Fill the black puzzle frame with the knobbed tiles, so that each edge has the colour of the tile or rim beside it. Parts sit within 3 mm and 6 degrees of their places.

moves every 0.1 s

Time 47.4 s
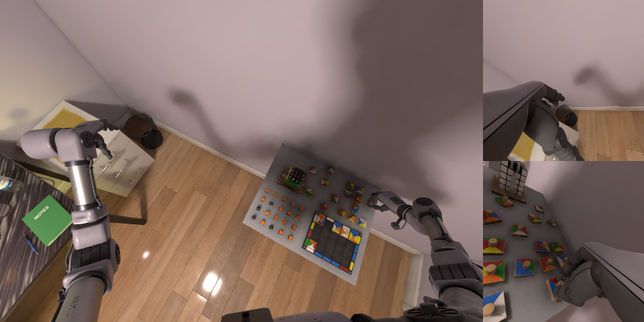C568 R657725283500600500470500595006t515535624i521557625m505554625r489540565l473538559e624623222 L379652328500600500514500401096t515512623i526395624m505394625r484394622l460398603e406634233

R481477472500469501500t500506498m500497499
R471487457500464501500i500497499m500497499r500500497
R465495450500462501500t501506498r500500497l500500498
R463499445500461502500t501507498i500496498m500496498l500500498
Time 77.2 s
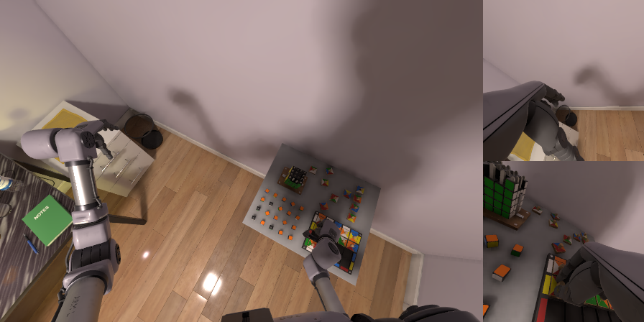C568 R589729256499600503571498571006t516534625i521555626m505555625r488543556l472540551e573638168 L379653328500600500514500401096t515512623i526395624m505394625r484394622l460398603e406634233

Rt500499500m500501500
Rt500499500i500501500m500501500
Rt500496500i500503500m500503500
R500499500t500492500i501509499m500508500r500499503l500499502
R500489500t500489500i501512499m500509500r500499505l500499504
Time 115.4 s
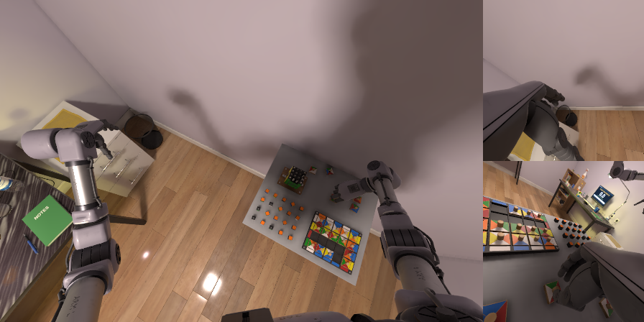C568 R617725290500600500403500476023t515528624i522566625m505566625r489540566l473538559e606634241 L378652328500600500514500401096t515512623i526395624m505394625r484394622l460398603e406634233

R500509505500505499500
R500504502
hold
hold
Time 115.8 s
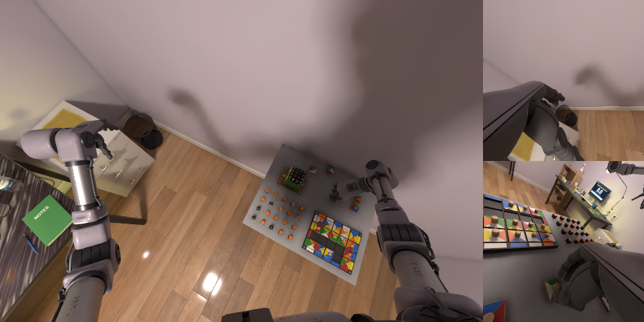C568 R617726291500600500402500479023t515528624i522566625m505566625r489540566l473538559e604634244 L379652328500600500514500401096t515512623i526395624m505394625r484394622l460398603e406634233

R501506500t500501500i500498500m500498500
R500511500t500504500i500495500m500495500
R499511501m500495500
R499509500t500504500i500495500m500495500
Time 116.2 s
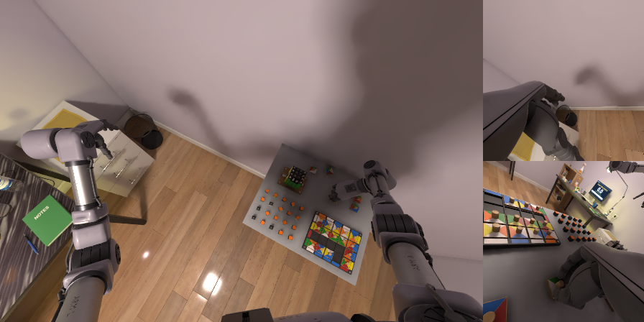C568 R617730291500600500402500479016t515531624i522562625m505561626r489540566l473538559e601632251 L378652328500600500514500401096t515512623i526395624m505394625r484394622l460398603e406634233

Rt500504500i500495500m500494500
Ri500495500m500494500
R500500499t500504500i500495500m500494500
Rt500504500i499495500m500494500
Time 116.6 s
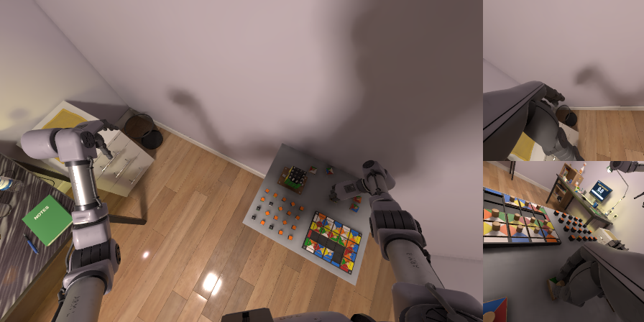C568 R617731291500600500402500479007t515534624i521557626m505555626r489540566l473538559e600632253 L379652328500600500514500401096t515512623i526395624m505394625r484394622l460398603e406634233

Rt500499500i499494500
R501500500500501500500t500503499i500498499m500498499
R502494500500505500500t500508497i500497498m500498498r500500498l500500498
R501488500500511500500t501512497m500498498r500500497
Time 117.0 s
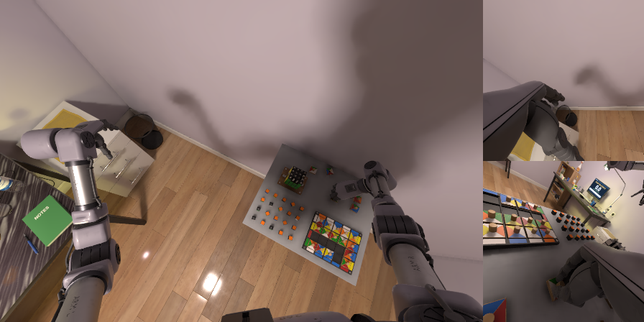C568 R617729291500600500401500484005t515534624i521555625m505554626r489540565l473538559e602633250 L378652328500600500514500401096t515512623i526395624m505394625r484394622l460398603e406634233

R500489498500523500500i500496498m500496498l500500497
R499495499500534501500t501509498r500500497
R499496499500540501500r500500497l500500498
R499495499501541501500l500500498
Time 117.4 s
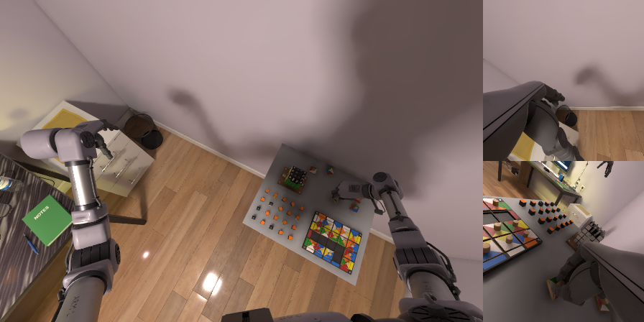C568 R617727291500600499405501532004t515536624i521556625m505554626r489540561l473538556e612633230 L378652328500600500514500401096t515512623i526395624m505394625r484394622l460398603e406634233

R499493498501541501500r500500497l500500498
R500492496501541501500
R500491492500541501500r500501497l500501498
R499491487500540501500
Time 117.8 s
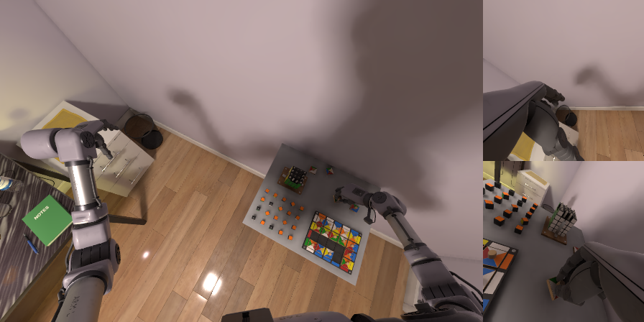C568 R617723288499600498439501580004t515536624i521556625m505554626r488541558l473538554e620627210 L379652328500600500514500401096t515512623i526395624m505394625r484394622l460398603e406634233

R498492484501536500500
R497494482502532500500r500501498l500501498
R497495480502530500500
R497497477501529500500
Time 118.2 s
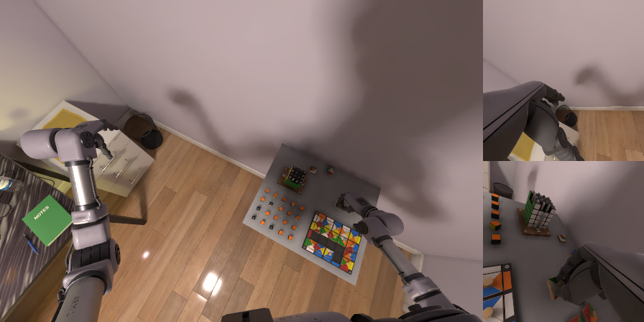C568 R616721280499600500482500598004t515536624i521556625m505554626r488542556l472539551e618625193 L379652328500600500514500401096t515512623i526395624m505394625r484394622l460398603e406634233

R497499475501528500500
R496500473501528500500
R496500470501528500500
R496500469501528500500
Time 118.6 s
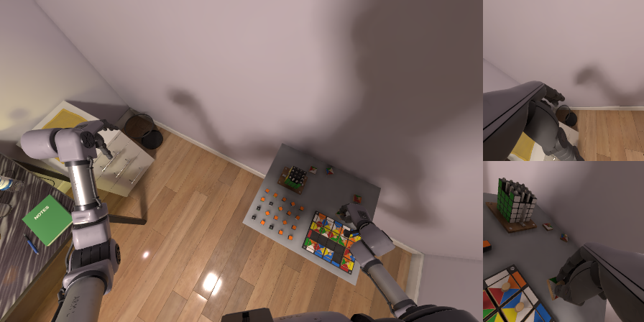C568 R615720269498600501522500598004t515536624i521556625m505554626r488542556l472539551e611626179 L378652328500600500514500401096t515512623i526395624m505394625r484394622l460398603e406634233

R496501463501530500500
R495501454501535500500
R495501448501539500500
R495501447501540500500
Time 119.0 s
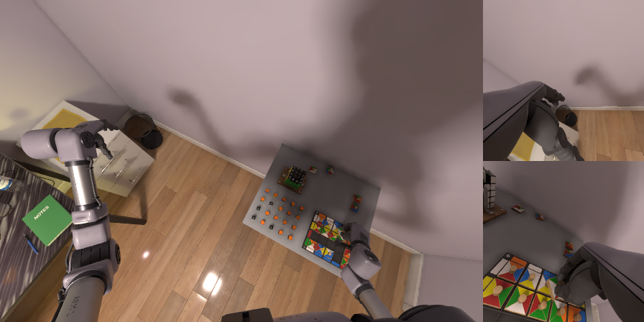C568 R613720249499600503568498573004t515536624i521556625m505554626r488542556l472539551e602624166 L378652328500600500514500401096t515512623i526395624m505394625r484394622l460398603e406634233

R496503453501538500500
R496507460500536500500
R497511471500531500500
R498514484500523500500
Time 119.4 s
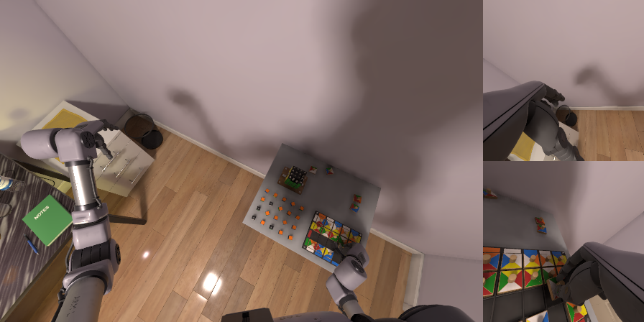C568 R612724234501600504594498533004t515536624i521556625m505554626r488542556l472539551e589626159 L378652328500600500514500401096t515512623i526395624m505394625r484394622l460398603e406634233

R499513494500514500500
R500508499
hold
R500500500499500500500
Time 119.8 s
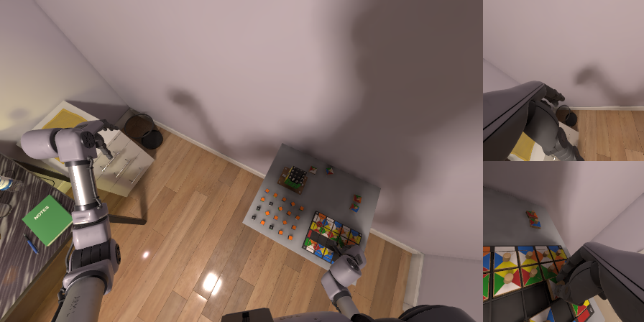C568 R612727233501600504597498525004t515536624i521556625m505554626r488542556l472539551e585629161 L379653328500600500514500401096t515512623i526395624m505394625r484394622l460398603e406634233

hold
hold
hold
hold
R500502499
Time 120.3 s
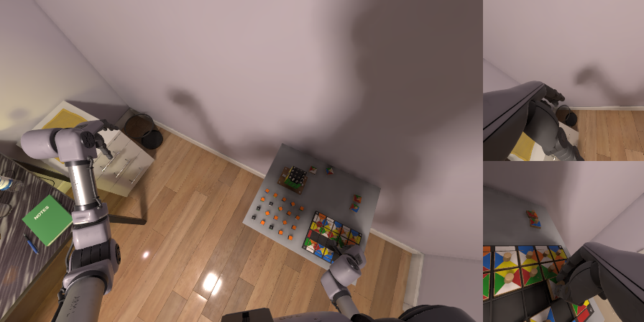C568 R612727233501600503597498525004t515536624i521556625m505554626r488542556l472539551e585629161 L379652328500600500514500401096t515512623i526395624m505394625r484394622l460398603e406634233

R500505498
R499508498
R499509500
R500506500
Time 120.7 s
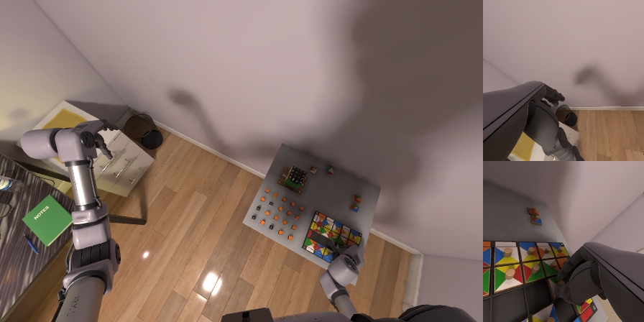C568 R611730233501600503597498525004t515536624i521556625m505554625r488542556l472539551e584630162 L379652328500600500514500401096t515512623i526395624m505394625r484394622l460398603e406634233

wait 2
R500501500t501506498i500496499m500497498r500501500l500501500
Rt500502500i500499500m500499500
R500500500t500499500i500501500m500501500r500499500l500499500
Rr500499500l500499500
Rt500499500i500501500m500501500
Rt500499500i500501500m500501500
Rt500496500i500503500m500503500
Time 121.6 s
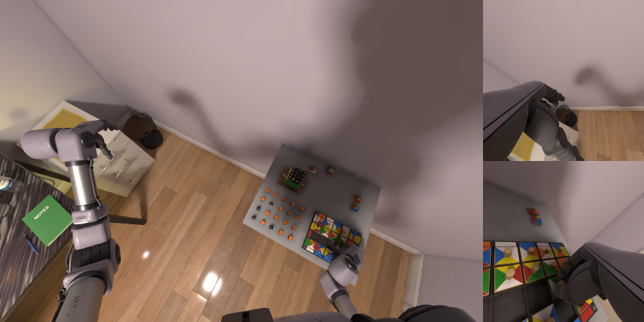C568 R611729232501600503597498525007t515534624i521558626m505555626r488542556l472539551e584630162 L379652328500600500514500401096t515512623i526395624m505394625r484394622l460398603e406634233

R500499500t500492500i501507500m500510500r500499503l500499502
R500490500500499500500t500490500i501508500m500512500r500499505l500499505
R502481503500498500500t500494500m500508500r500499508
R511480516500495500500t500499500r500499506l500499505
